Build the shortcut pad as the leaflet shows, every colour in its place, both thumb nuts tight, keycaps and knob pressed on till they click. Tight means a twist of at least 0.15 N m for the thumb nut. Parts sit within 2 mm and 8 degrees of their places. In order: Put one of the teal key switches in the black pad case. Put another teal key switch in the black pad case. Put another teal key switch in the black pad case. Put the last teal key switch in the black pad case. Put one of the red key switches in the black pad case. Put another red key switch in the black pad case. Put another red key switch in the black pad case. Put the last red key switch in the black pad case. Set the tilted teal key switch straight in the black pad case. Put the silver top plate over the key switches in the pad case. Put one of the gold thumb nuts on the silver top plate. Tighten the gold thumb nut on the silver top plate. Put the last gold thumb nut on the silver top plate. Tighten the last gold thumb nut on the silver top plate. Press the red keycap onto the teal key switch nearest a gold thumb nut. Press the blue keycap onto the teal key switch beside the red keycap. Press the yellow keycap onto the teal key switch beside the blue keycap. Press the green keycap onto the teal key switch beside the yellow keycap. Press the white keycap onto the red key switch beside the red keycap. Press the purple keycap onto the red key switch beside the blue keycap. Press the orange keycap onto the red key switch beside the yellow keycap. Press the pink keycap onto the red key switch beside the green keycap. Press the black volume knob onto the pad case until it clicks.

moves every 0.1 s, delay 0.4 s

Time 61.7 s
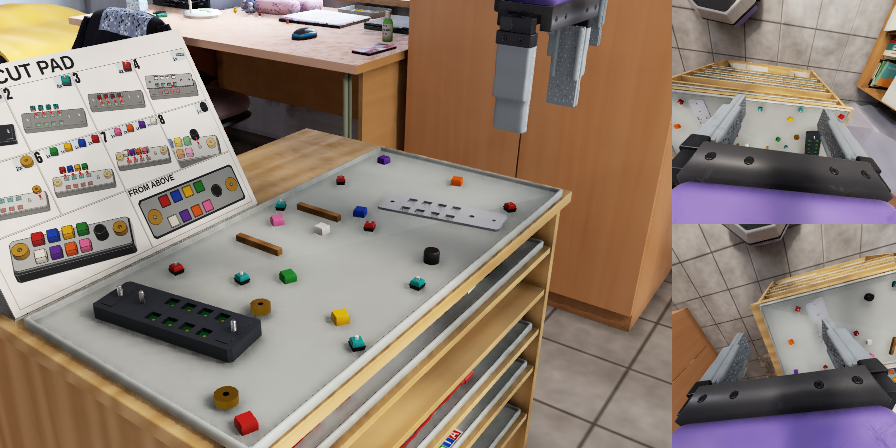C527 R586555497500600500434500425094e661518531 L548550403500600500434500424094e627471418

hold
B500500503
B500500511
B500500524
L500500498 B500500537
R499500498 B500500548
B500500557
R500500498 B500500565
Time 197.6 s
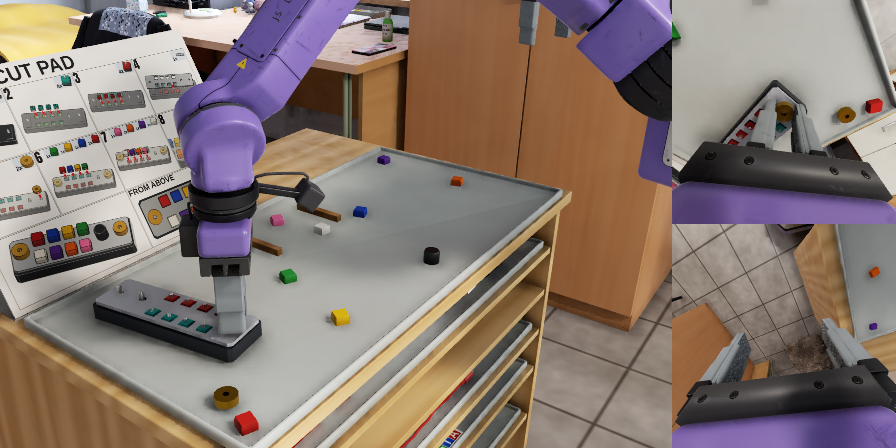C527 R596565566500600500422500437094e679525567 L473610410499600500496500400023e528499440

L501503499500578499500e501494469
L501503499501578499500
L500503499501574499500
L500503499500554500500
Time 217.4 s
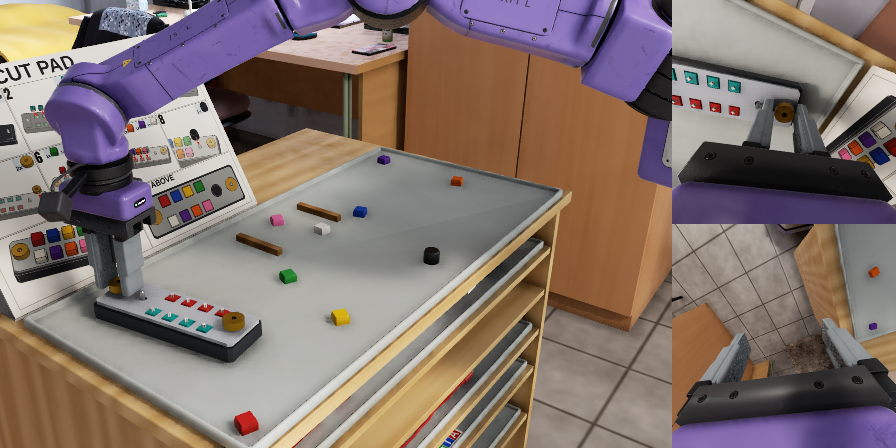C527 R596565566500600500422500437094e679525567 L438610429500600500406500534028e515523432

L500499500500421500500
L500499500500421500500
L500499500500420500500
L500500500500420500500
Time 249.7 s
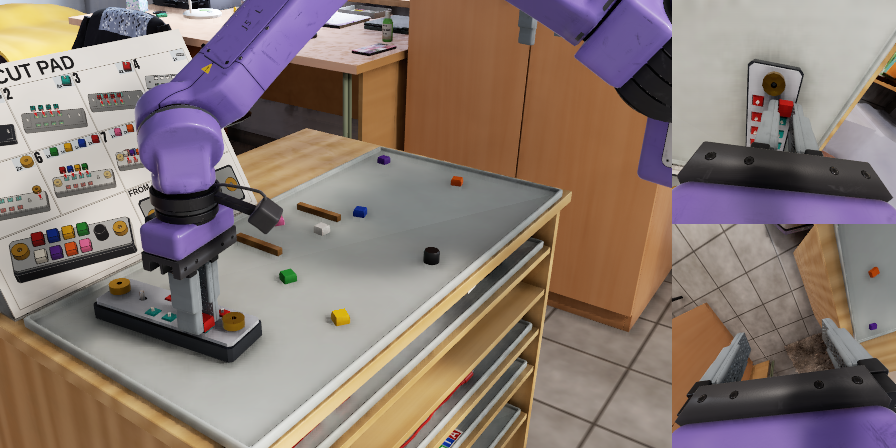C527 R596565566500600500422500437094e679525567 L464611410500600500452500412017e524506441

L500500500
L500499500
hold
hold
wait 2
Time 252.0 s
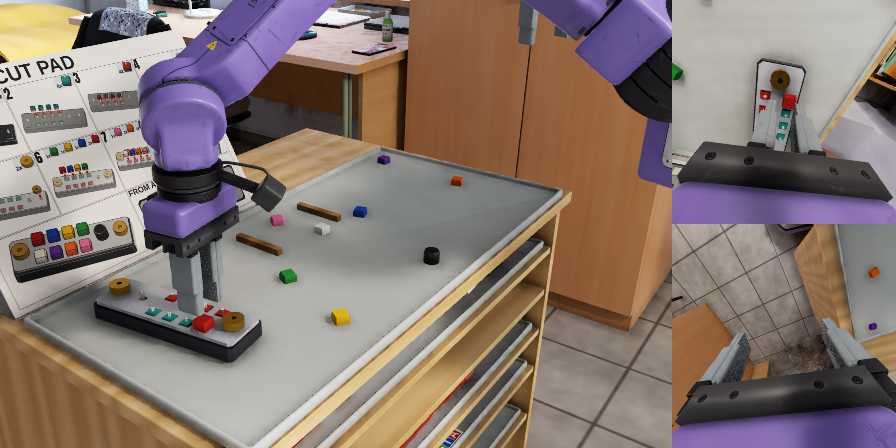C527 R596565566500600500422500437094e679525567 L465604413500600500453500412022e528501443

L536498564500497499500e540492533
L536499564e540495531
L536500565501497499500e541497529
L536501565e538495521
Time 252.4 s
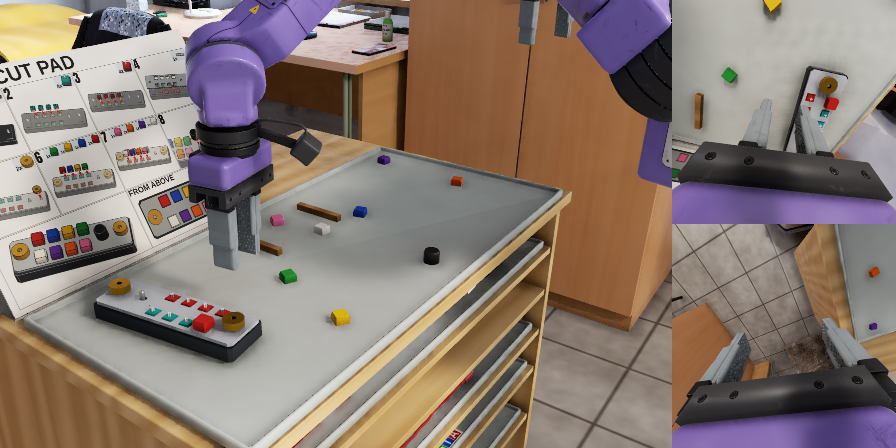C527 R596565566500600500422500437094e679525567 L475599430499600500455499411033e539496454

L536501565501497499500e533491511
L535502565e526488502
L535503565500497500500e520487497
L535506565e514490496
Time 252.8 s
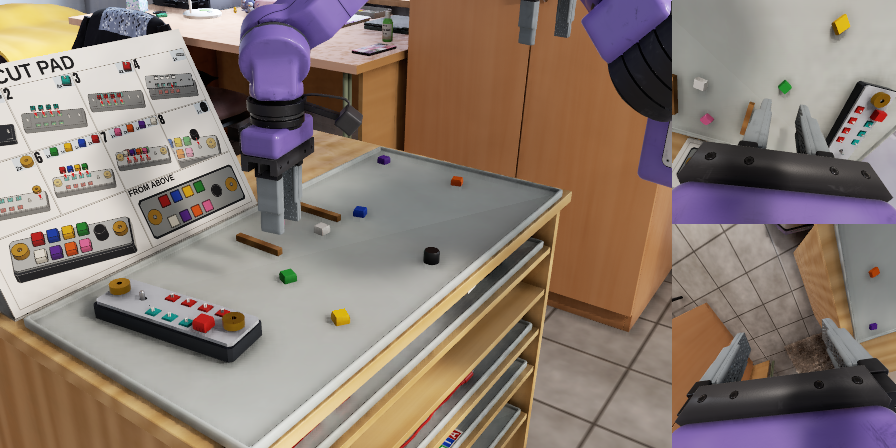C527 R596565566500600500422500437094e679525567 L486598450500600499458499409033e552493464

L535509564500497500500e508494497
L532515559e500499499
L529521552501498499500e493504501
L520524538e487508502
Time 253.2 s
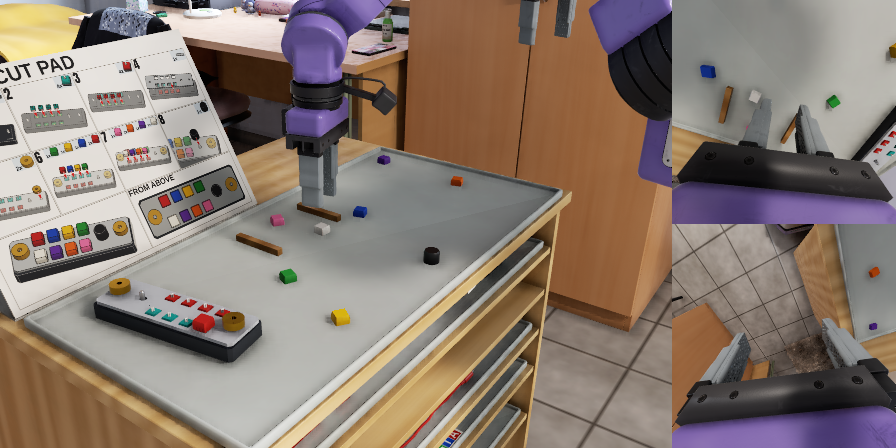C527 R596565566500600500422500437094e679525567 L498599471500600499460499408033e562491467

L513525524501499500500e487510504
L506518511501499500500e491508503
Le495504502
hold
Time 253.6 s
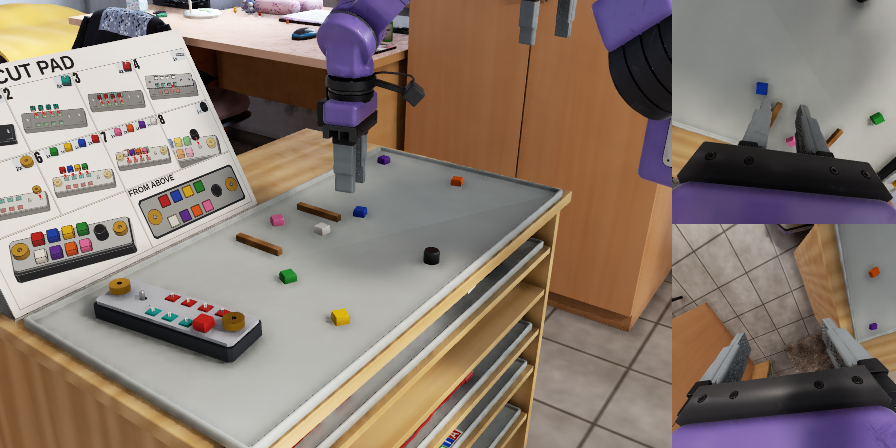C527 R596565566500600500422500437094e679525567 L509603490500600499463499407033e564490467

hold
hold
hold
L499508500
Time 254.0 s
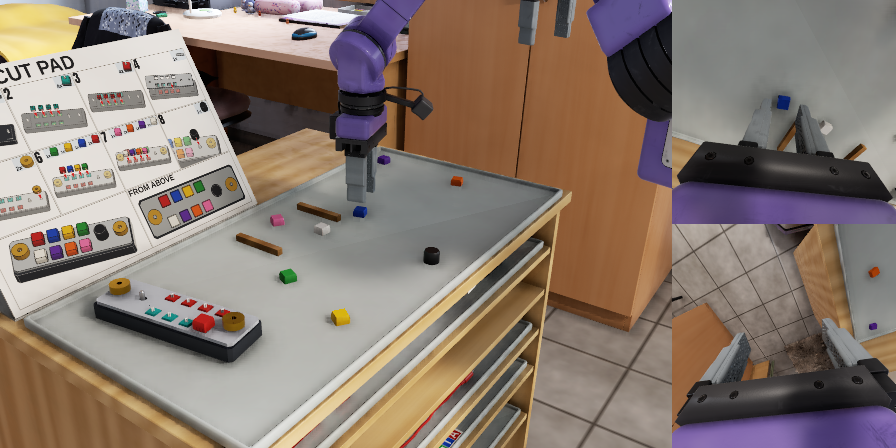C527 R596565566500600500422500437094e679525567 L512610496500600499464499407033e561492468

L499516500
L499522500
L499522500
L499515500
hold
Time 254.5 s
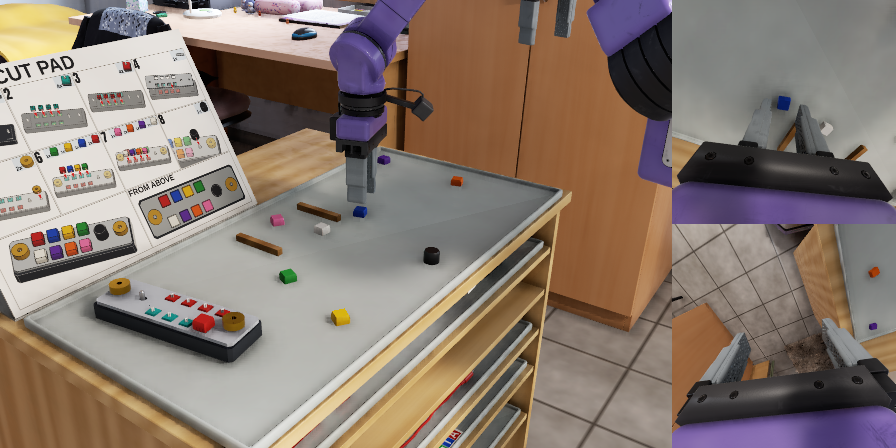C527 R596565566500600500422500437094e679525567 L512610496500600500464500407033e560493468

hold
hold
L500500500500500500467
hold
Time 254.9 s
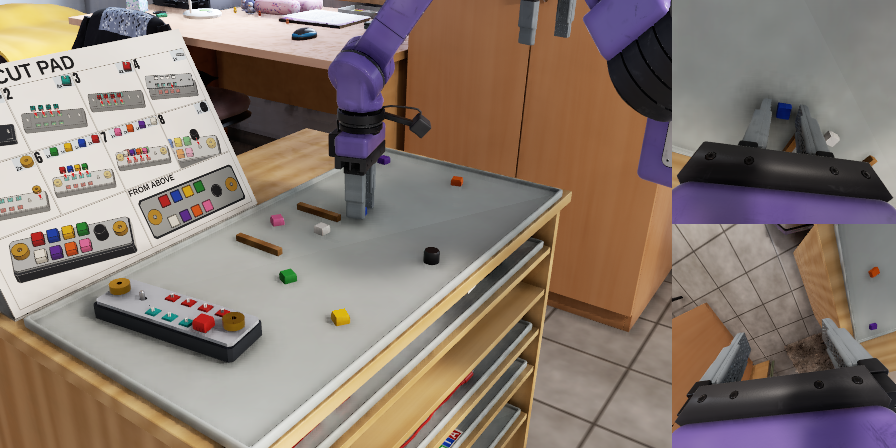C527 R596565566500600500422500437094e679525567 L512617496500600500464500407033e557496470

hold
hold
hold
hold
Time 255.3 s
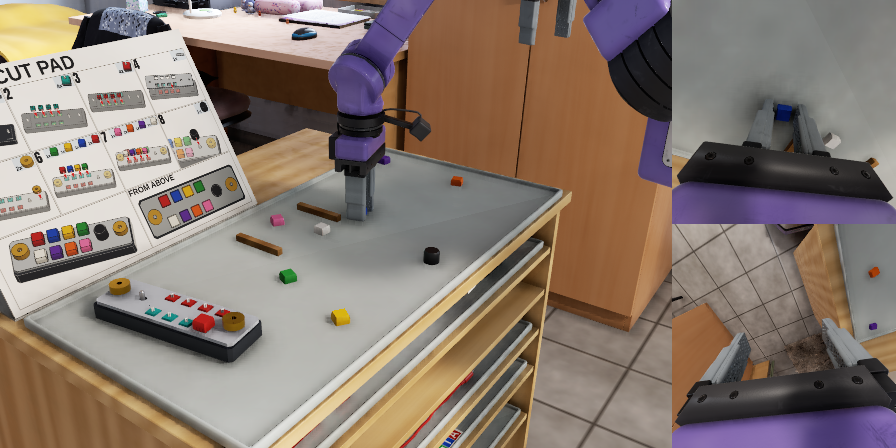C527 R596565566500600500422500437094e679525567 L512618496500600500464500407017e557497470

L500490500
L500479499
L496466492500501500500
L490460482
L481462467500502500500
L473468454500502500500
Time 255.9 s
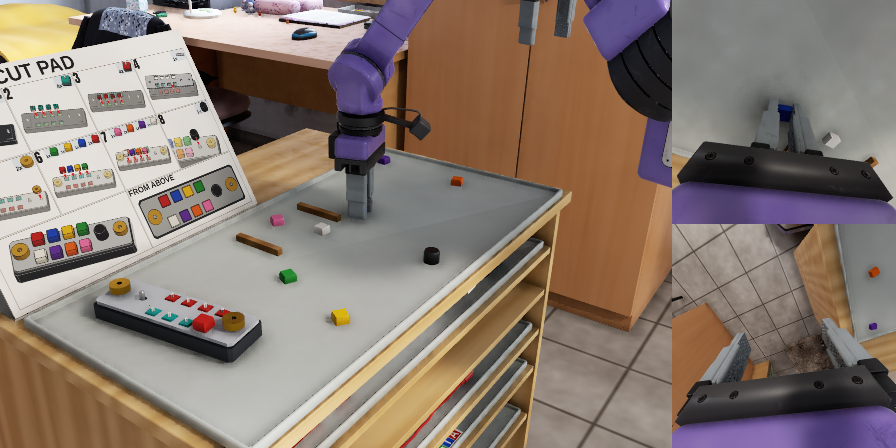C527 R596565566500600500422500437094e679525567 L511616496500600500464500407017e557497470

L467477445500503500500
L464484440
L464490438499503500500e478494471
L464495438e476497472
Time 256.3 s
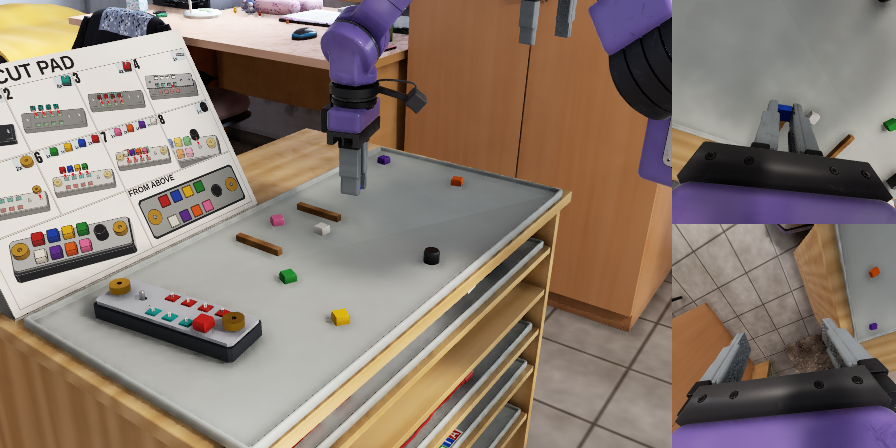C527 R596565566500600500422500437094e679525567 L508604490500600500463500407017e559489464

L463497438499503500500e475500472
L463499438e473502470
L463500437500503500500e473505469
L463500437e474507468
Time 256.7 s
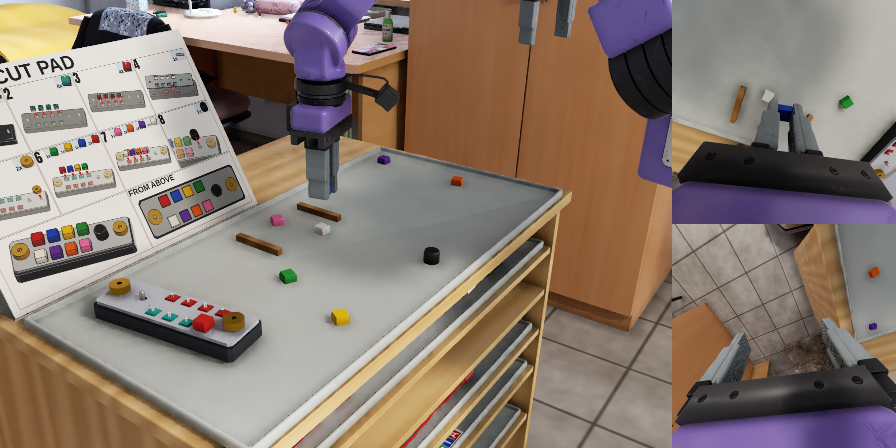C527 R596565566500600500422500437094e679525567 L496599471500600500460500408017e553485453

L463500437500503500500
L463501437499502501500
L463502437499502501500
L463503438499502501500
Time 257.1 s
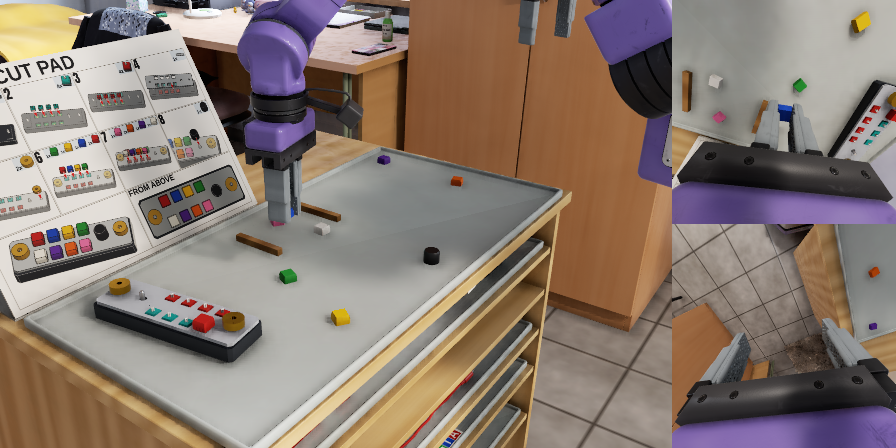C527 R596565566500600500422500437094e679525567 L484599451500600500457501410017e545485444

L465504441499503501500
L468506446
L476509458500502500500
L484510472
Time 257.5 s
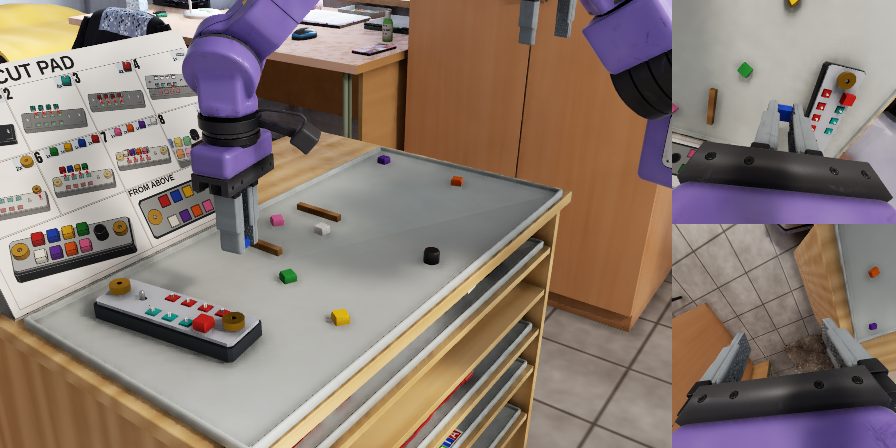C527 R596565566500600500422500437094e679525567 L472599431500600500455500411017e536488433

L492508485
hold
hold
L500500500
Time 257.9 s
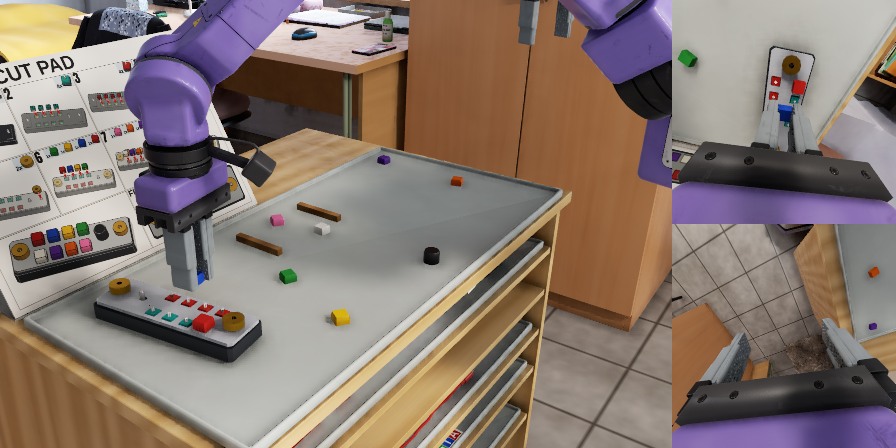C527 R596565566500600500422500437094e679525567 L462601415501600500453500412017e529494423

hold
hold
L499509500
L499518500
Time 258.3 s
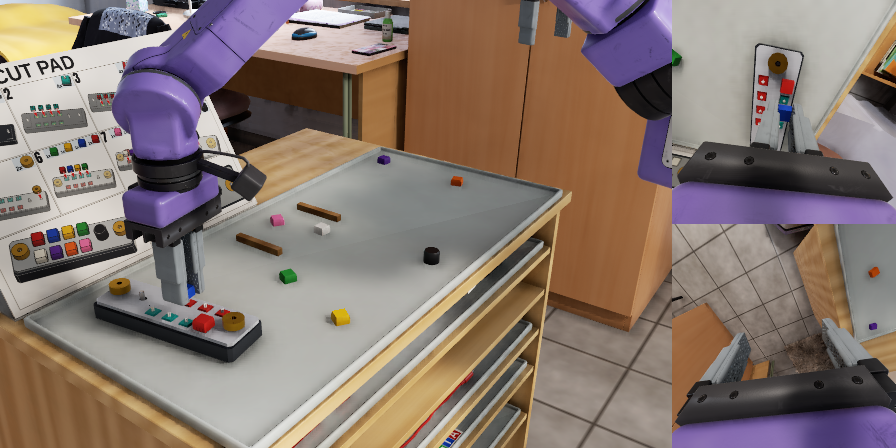C527 R596565566500600500422500437094e679525567 L460603412500600500452500412017e526497420

L500523500
L500521500
L500517500
L501514500
L500509500
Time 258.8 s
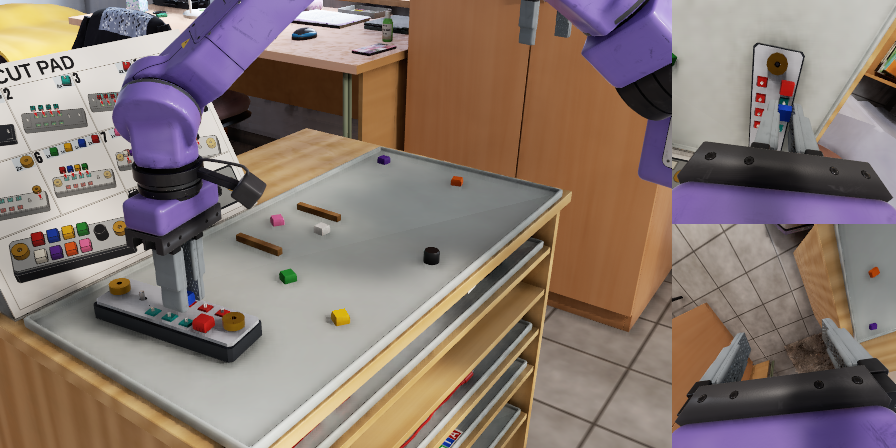C527 R596565566500600500422500437094e679525567 L460606412501600500452500412017e525498420

hold
hold
hold
L500503500
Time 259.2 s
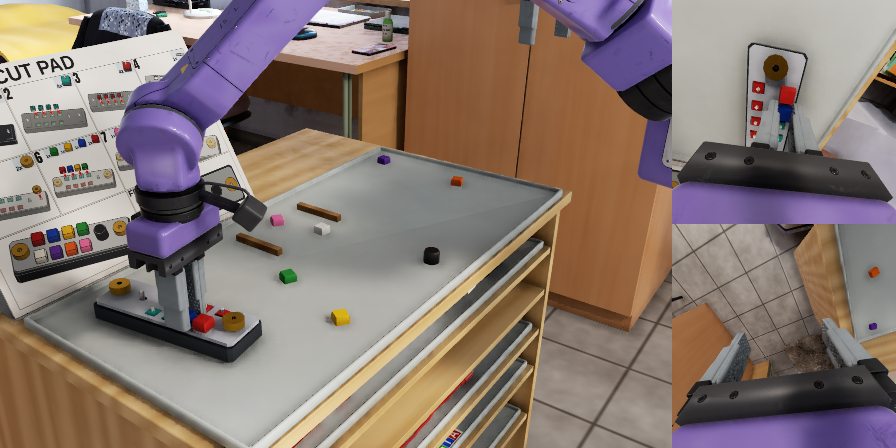C527 R596565566500600500422500437094e679525567 L460611412500600500452500412017e523501420

L500500500500500500500
hold
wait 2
L500499500500500500514
L500499500500500500505
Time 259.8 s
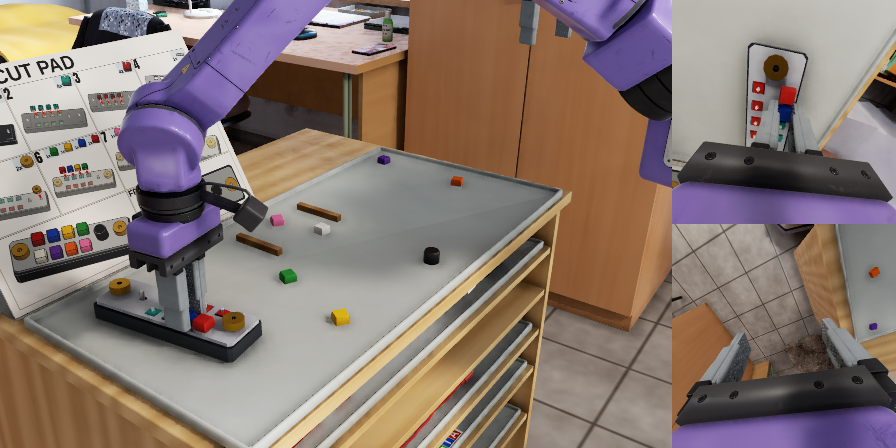C527 R596565566500600500422500437094e679525567 L460611412500600500452500412017e523501420

hold
hold
hold
hold
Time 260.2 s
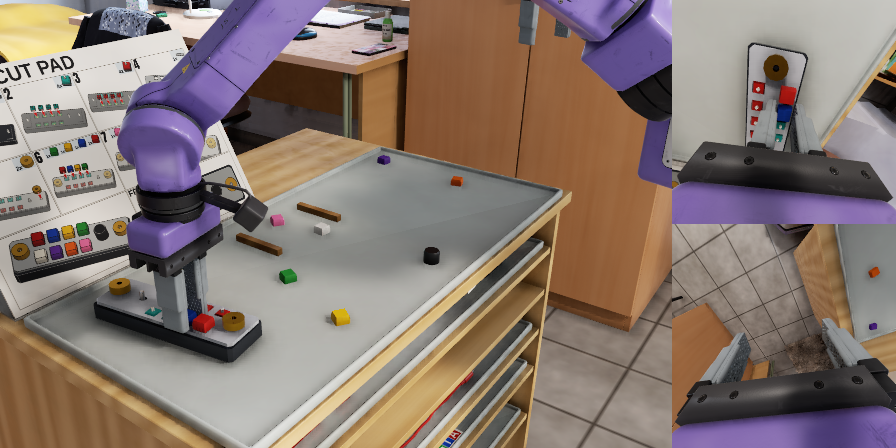C527 R596565566500600500422500437094e679525567 L460611412500600500452500412031e523501420

hold
L501491500
L503481500500501500500
L512474503500507500500
L524474506500513500511
L538480510500519500500
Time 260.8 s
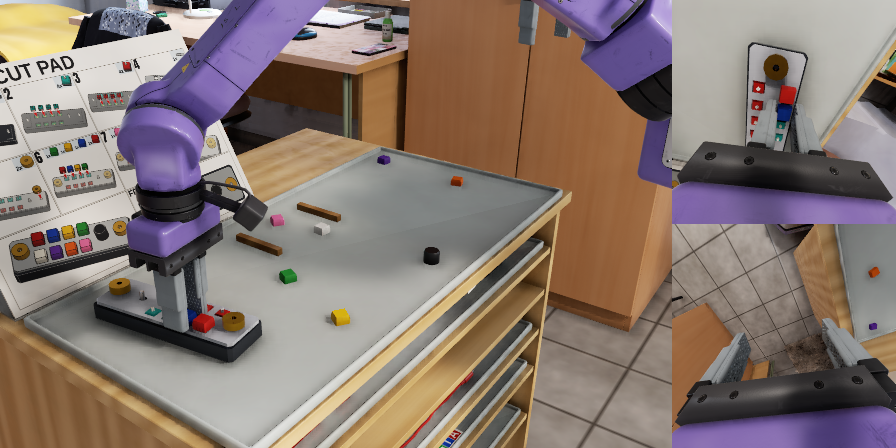C527 R596565566500600500422500437094e679525567 L460611412500600500453500412022e523501420

L547486512500523500500
L553492514500525499500
L556497514500526499500
L557501514499526499500
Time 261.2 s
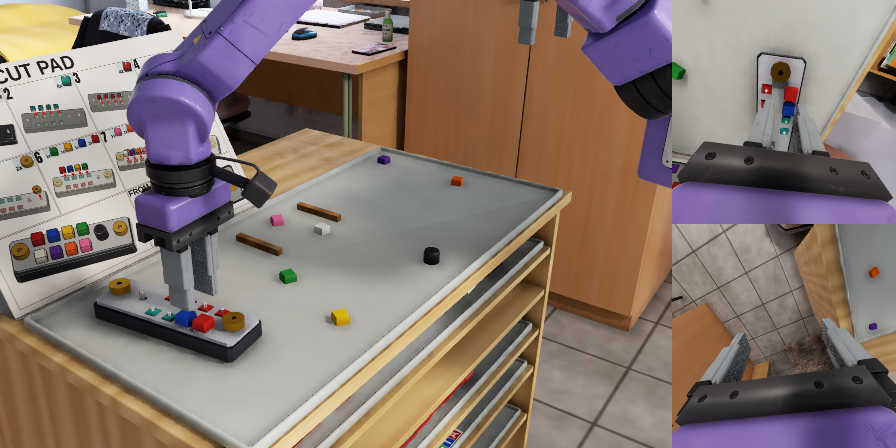C527 R596565566500600500422500437094e679525567 L464603413500600500445500416033e527495420

L557505514500525499500
L554510514500525500500
L549517513500524499500
L536522510500520500500
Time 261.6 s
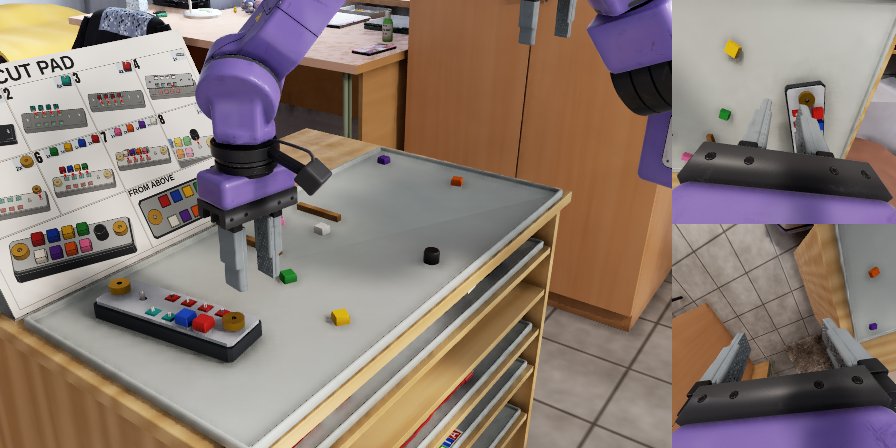C527 R596565566500600500422500437094e679525567 L481601417500600500425500434033e537485419

L523524506500516499500
L511518503
hold
hold
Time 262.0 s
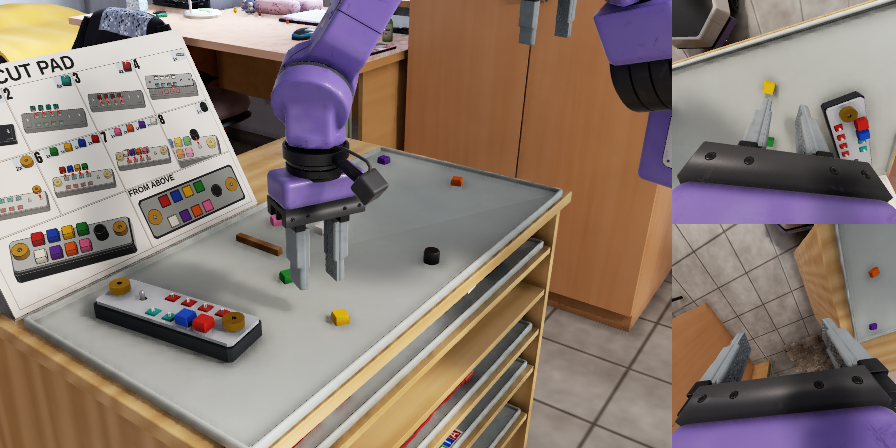C527 R596565566500600500422500437094e679525567 L498604422500600500410499457033e545480418

hold
L500500500
hold
L500505500
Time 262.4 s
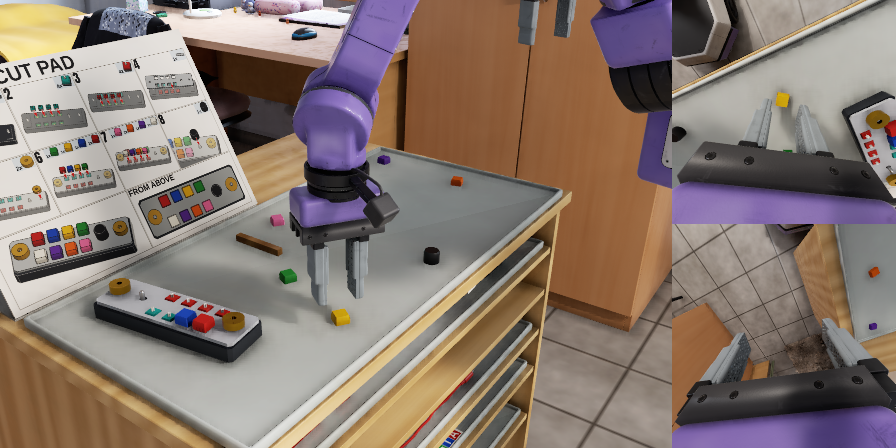C527 R596565566500600500422500437094e679525567 L502610423500600500406500467033e543481417

L501513501
L502519501
L502522501
L501518500
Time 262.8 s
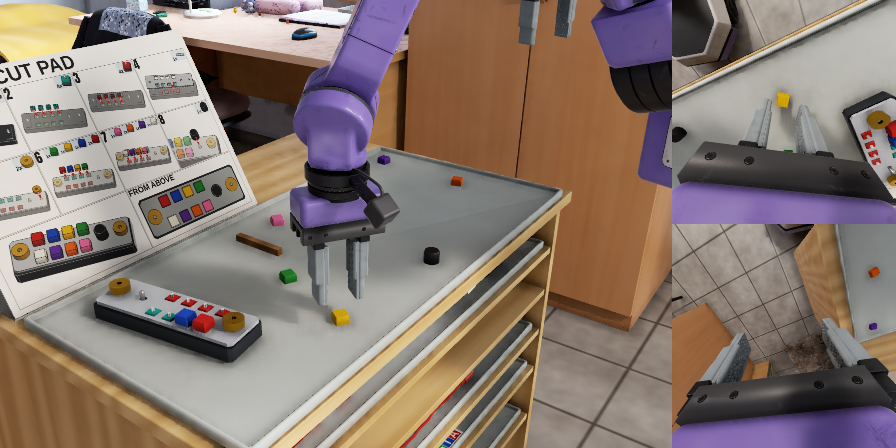C527 R596565566500600500422500437094e679525567 L502610423500600500406500467033e542481417

hold
L500505500
hold
hold
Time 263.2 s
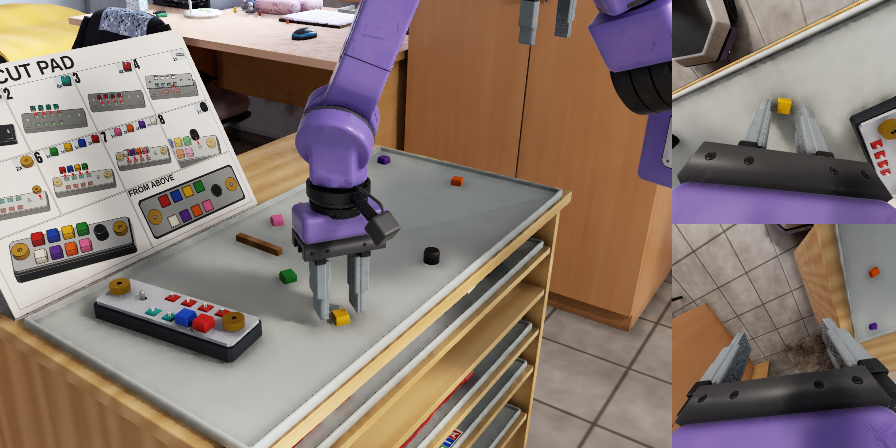C527 R596565566500600500422500437094e679525567 L503615423500600500406500467033e539484418

hold
L500500500500499500467
hold
hold
hold
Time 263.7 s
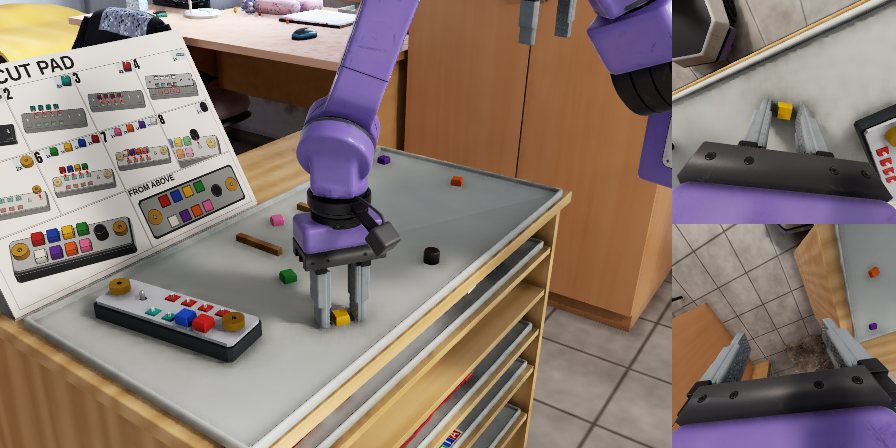C527 R596565566500600500422500437094e679525567 L503618423500600500406500467033e536486418

hold
hold
L500489500
L499478500500499500500
L492465499500493500500
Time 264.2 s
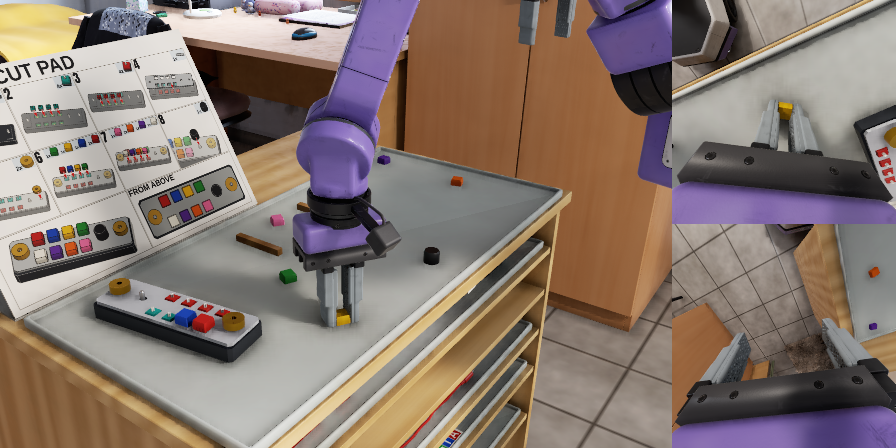C527 R596565566500600500422500437094e679525567 L503618423500600500406500466017e536486419

L483459497500486500500e523482504
L466461494500480500500
L452468492500477500500
L441480490500475500500
L436489489500475500500
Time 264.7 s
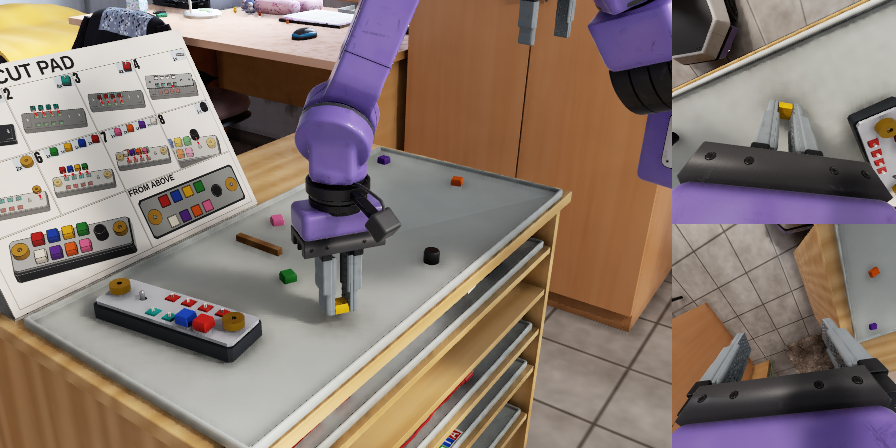C527 R596565566500600500422500437094e679525567 L502612423500600500406500465017e540483418

L433495489500474500500
L433498489500475501500
L435501490500475501500
L440504490500477501500
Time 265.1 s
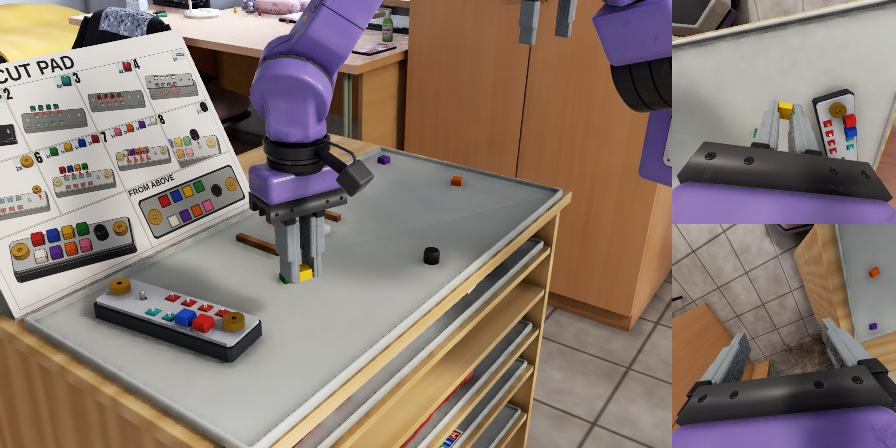C527 R596565566500600500422500437094e679525567 L489601421500600500417500444017e542481420

L453507492500481501500
L467509494500487501500
L482508496500492501500
hold
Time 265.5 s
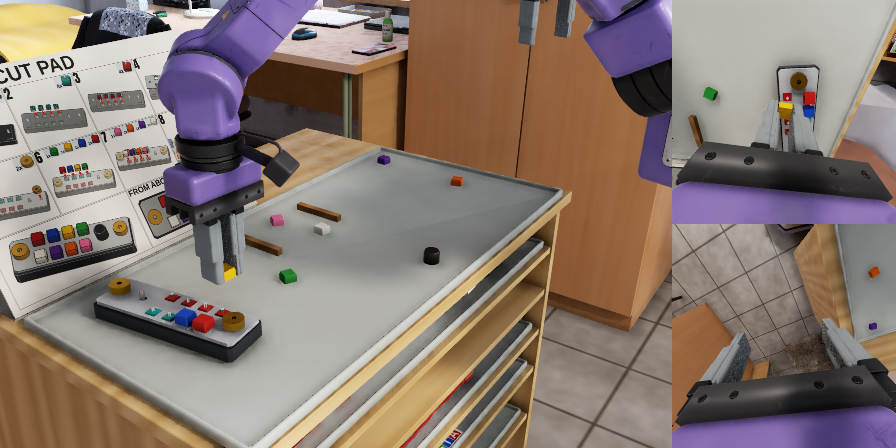C527 R596565566500600500422500437094e679525567 L468600418501600500437500423017e531491422

hold
hold
hold
L500509500
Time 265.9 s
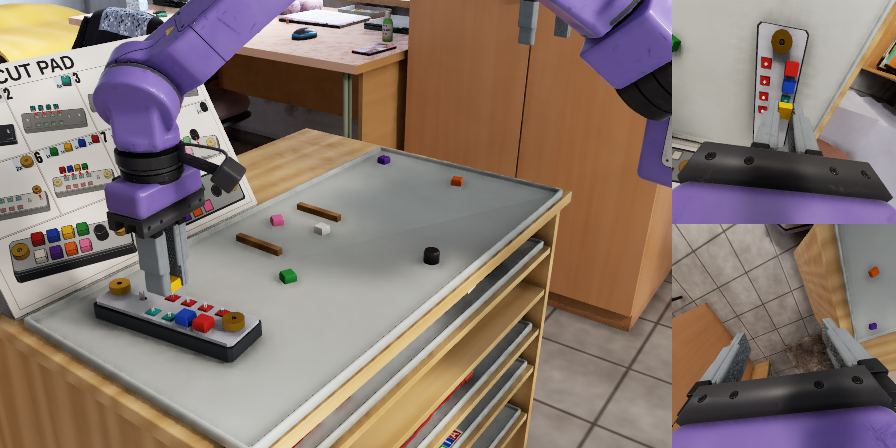C527 R596565566500600500422500437094e679525567 L455602416501600500451500413017e524500422

L500518501
L500523501
L500521500
L500517500
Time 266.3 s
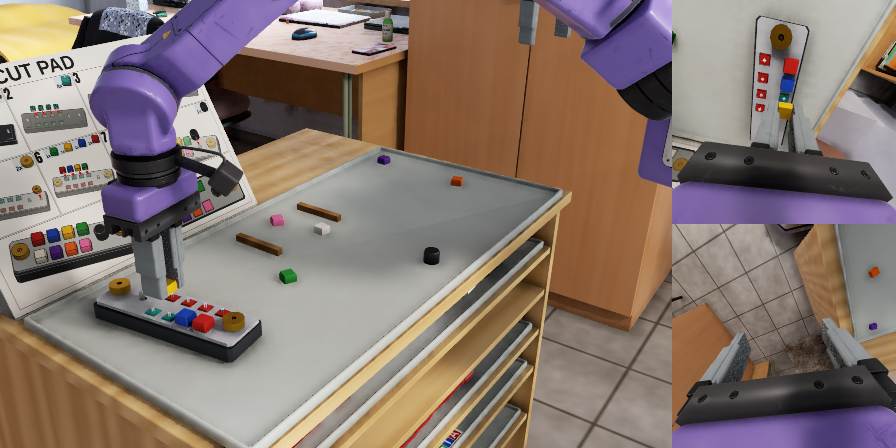C527 R596565566500600500422500437094e679525567 L454603415500600500452500412017e523501422

L500514500
L501509500
hold
hold
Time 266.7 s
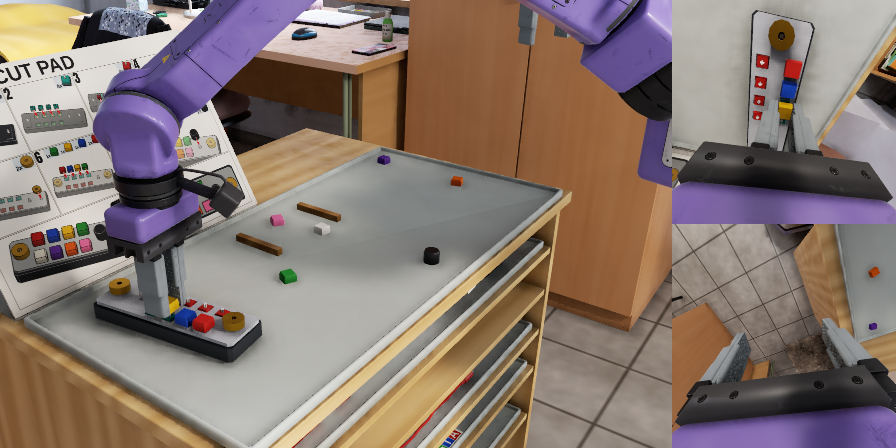C527 R596565566500600500422500437094e679525567 L454609416500600500452500412017e521504422

hold
L500503500
L500500500
L500499500
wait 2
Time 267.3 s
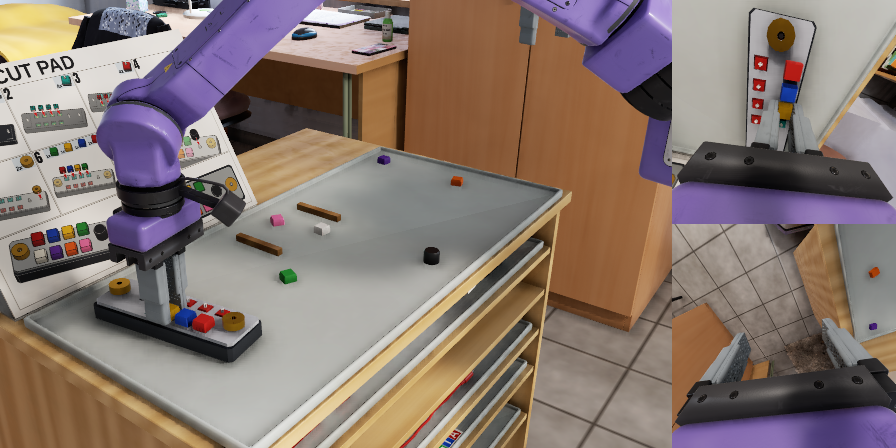C527 R596565566500600500422500437094e679525567 L454611416500600500452500412017e521505422

hold
hold
L500499500500500500515
L500499500500500500505
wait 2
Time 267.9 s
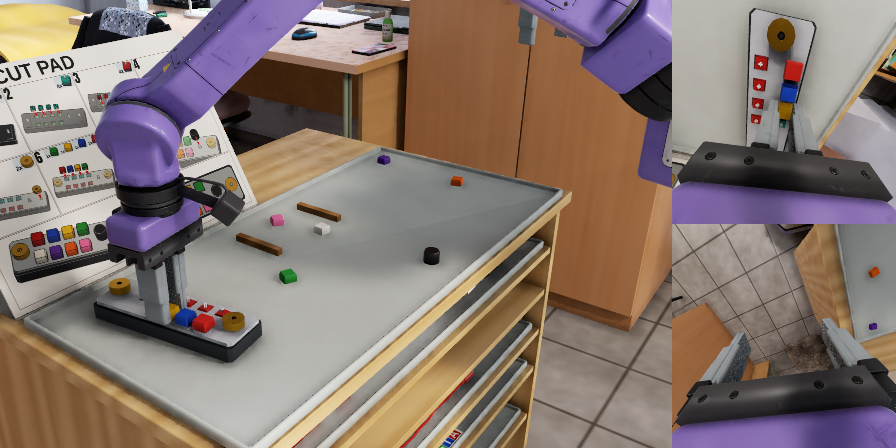C527 R596565566500600500422500437094e679525567 L454611416500600500452500412017e521505422

hold
hold
L501492500
L502483501
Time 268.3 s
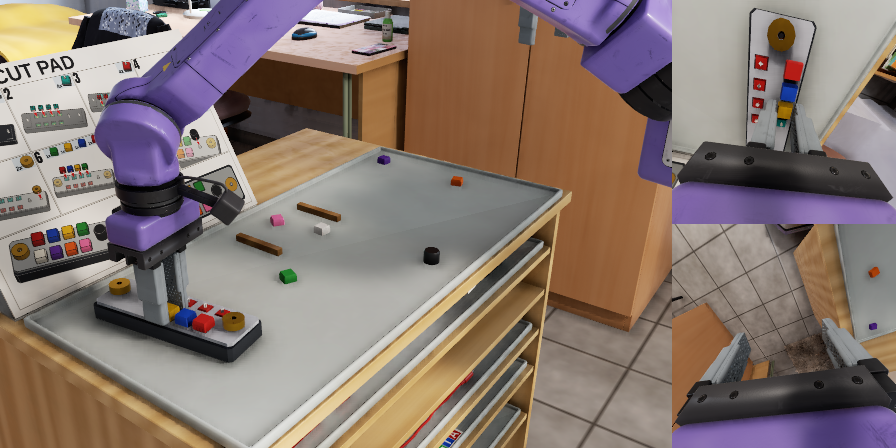C527 R596565566500600500422500437094e679525567 L454611416500600500452500412022e521505422

L506476506500504500500
L514475513500508500511
L525479525500514500500
L535485535500518500500
L542490543500521500500
L546495546500523500500
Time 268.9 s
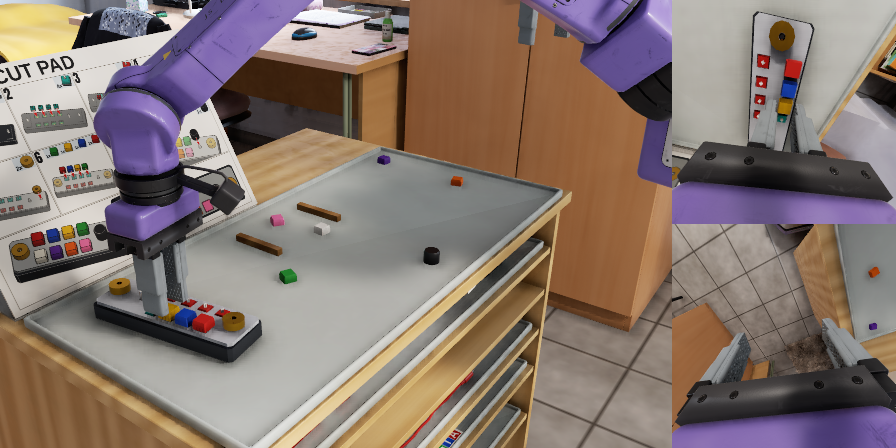C527 R596565566500600500422500437094e679525567 L455607416500600500452500412022e522502422

L547500548500524499500
L547505546500523499500e522483520
L543512542500522499500e516490519
L537519536500520500500e509496517
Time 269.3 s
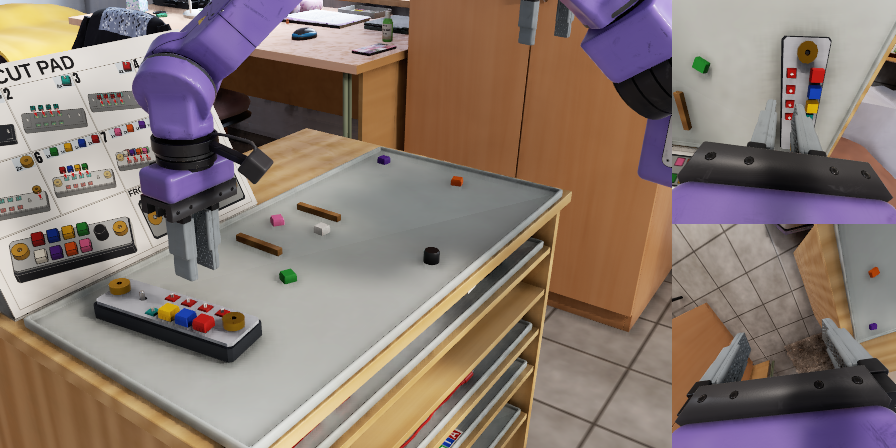C527 R596565566500600500422500437094e679525567 L464601425499600500437500422022e529493425

L526523526500516500500
L515523515500511500500
L507517507500506499500
hold
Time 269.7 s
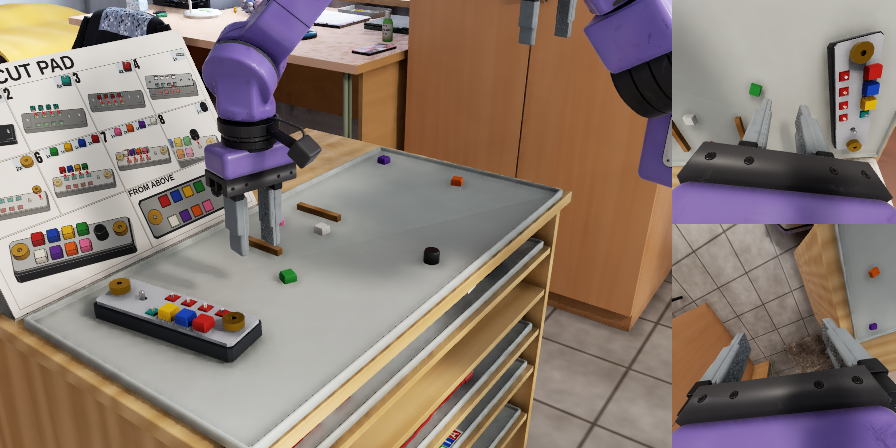C527 R596565566500600500422500437094e679525567 L479602440500600500419500441033e537487431

hold
hold
hold
L500508500
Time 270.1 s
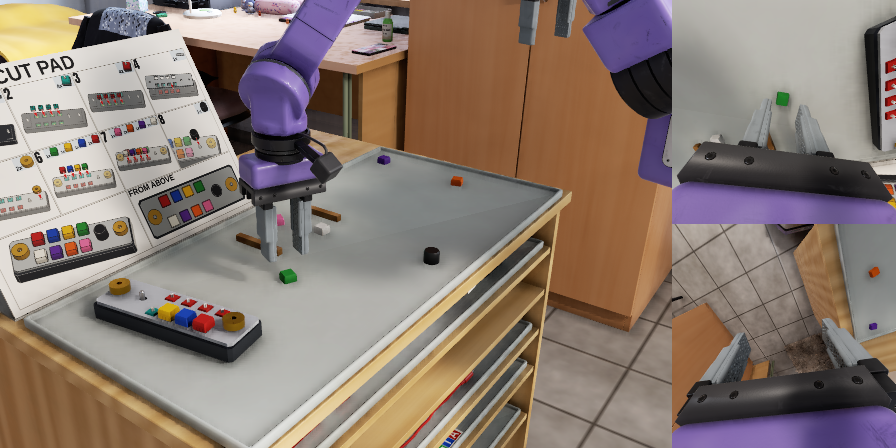C527 R596565566500600500422500437094e679525567 L486609447500600499411499454033e536488435

L500517500
L500522500500499500500
L500521500
L500515500
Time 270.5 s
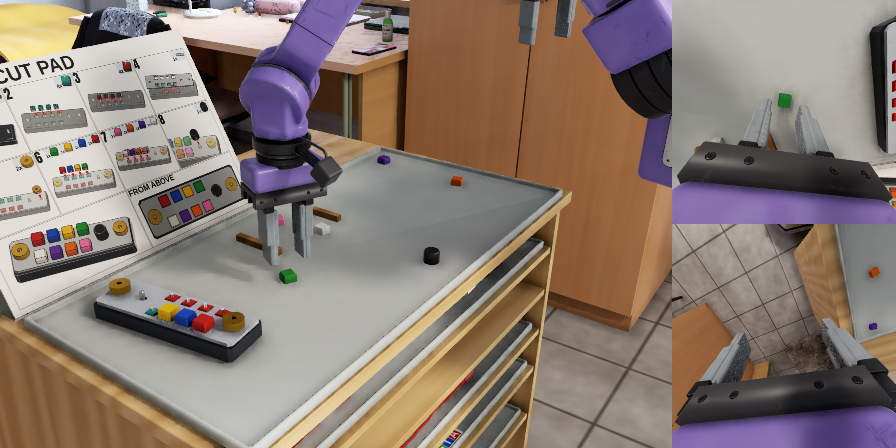C527 R596565566500600500422500437094e679525567 L486610447500600500411500454033e536489435

hold
hold
hold
hold
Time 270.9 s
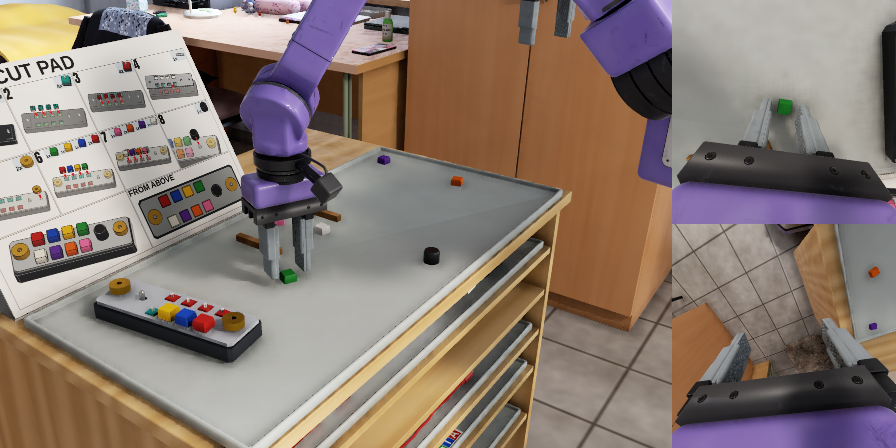C527 R596565566500600500422500437094e679525567 L486616447500600499411500454033e533492436

L500500500500500500467
hold
hold
hold
hold
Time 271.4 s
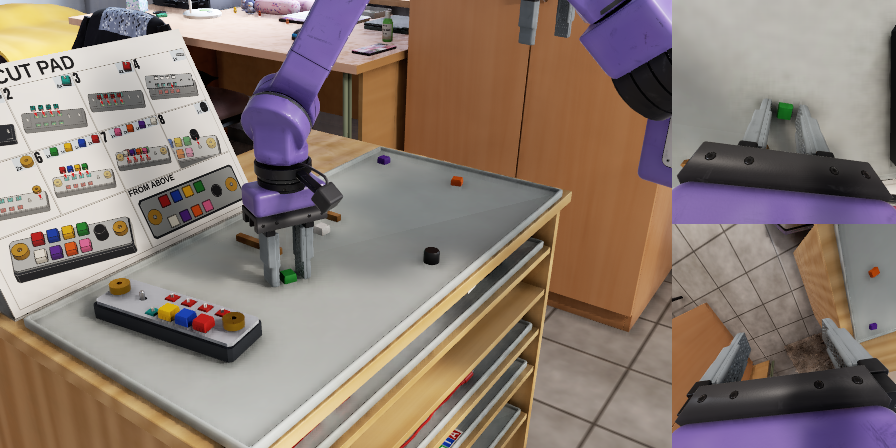C527 R596565566500600500422500437094e679525567 L486618447500600500411500454033e532493436

hold
L500490500
L499480499
L495467496500495500500
L489461491500490500500
L477461482500484500500
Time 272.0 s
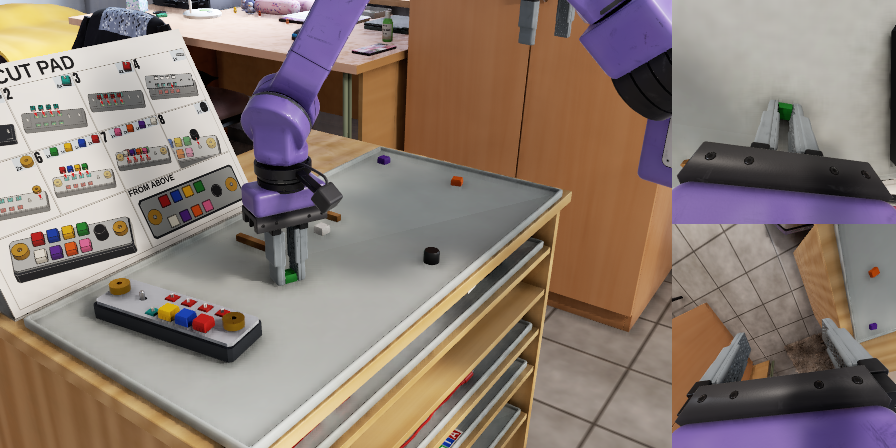C527 R596565566500600500422500437094e679525567 L486618447500600500411500454017e532493436

L465467473500481500500
L455477464500479500500
L449486459500479500500
L446494456500478500500
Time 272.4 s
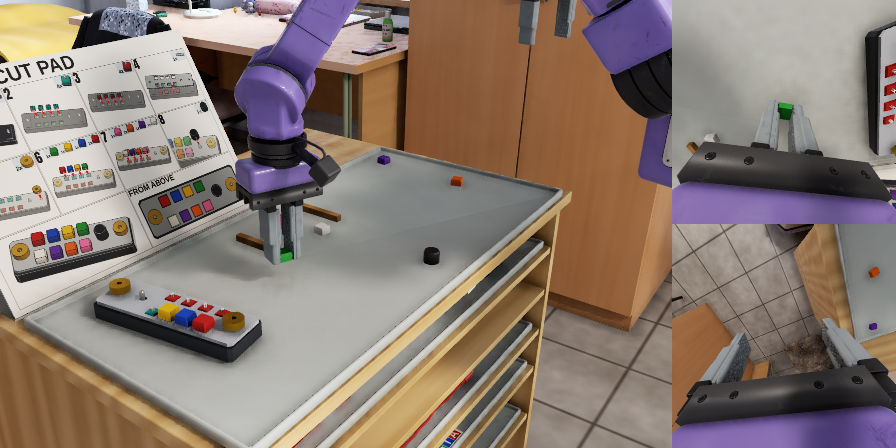C527 R596565566500600500422500437094e679525567 L484608446500600500415500448017e536489434

L446498456500478501500
L449502458500479501500
L454504463500481501500
L465507472500485501500
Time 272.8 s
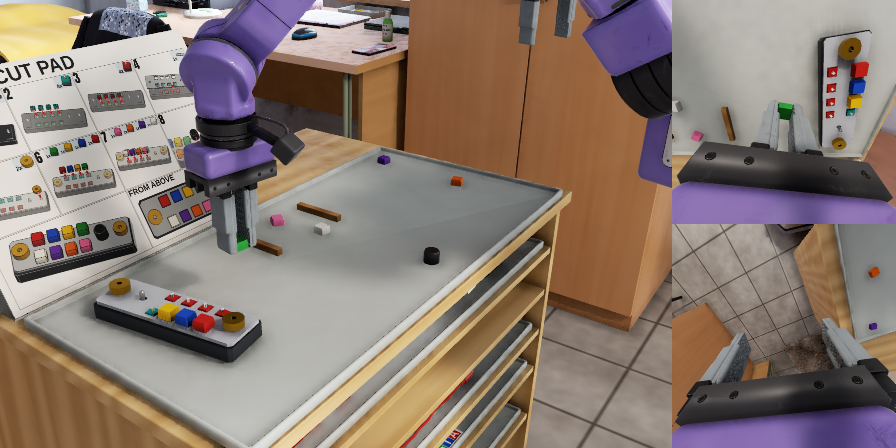C527 R596565566500600500422500437094e679525567 L470600435500600500429500430017e534489430

L476509481499490501500
L488508490
L495504496
L499501499500499500500
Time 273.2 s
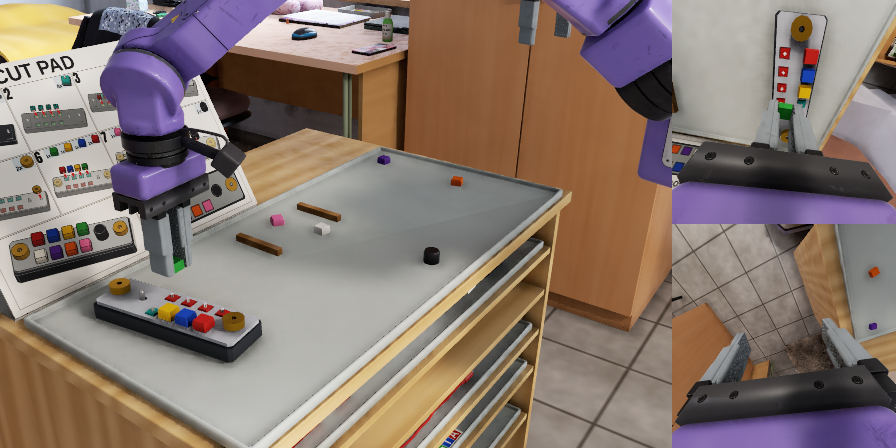C527 R596565566500600500422500437094e679525567 L453600422501600500446501416017e525499425

hold
L500500500
hold
hold
